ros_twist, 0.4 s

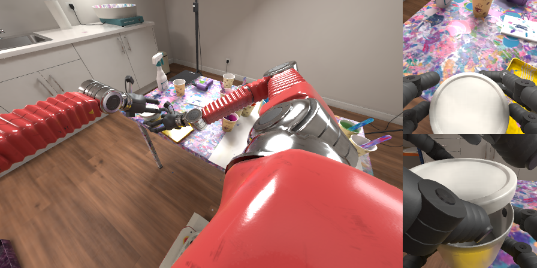R 557 -348 74, 94 20 -29, 21 -98 1, 72, tips 18 -45 147, 18 42 147, -18 39 147, -18 -41 147. L 562 -345 148, 29 -68 -67, -91 -42 3, 65, tips 18 41 146, 18 -40 146, -18 -51 147, -18 51 147. Camera 103 -66 506, 36 -56 -74, -84 -54 0

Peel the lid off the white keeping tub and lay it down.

right_twist: {linear: {x: 0.062, y: -0.176, z: 0.001}, angular: {x: 0.00, y: 0.05, z: -0.06}}
right_gripper: {position: 0.057}
right_thumb: {thumb_x: 0.000, thumb_y: 0.000, thumb_z: 0.000}
right_index: {index_x: 0.000, index_y: 0.000, index_z: 0.000}
right_middle: {middle_x: 0.000, middle_y: 0.000, middle_z: 0.000}
right_ring: {ring_x: 0.000, ring_y: 0.000, ring_z: 0.000}
left_twist: {linear: {x: 0.000, y: -0.001, z: 0.025}, angular: {x: 0.04, y: -0.06, z: 0.00}}
left_gripper: {position: 0.067}
left_thumb: {thumb_x: 0.000, thumb_y: 0.000, thumb_z: 0.000}
left_index: {index_x: 0.000, index_y: 0.000, index_z: 0.000}
left_middle: {middle_x: 0.000, middle_y: 0.016, middle_z: -0.001}
left_ring: {ring_x: 0.000, ring_y: -0.016, ring_z: -0.001}
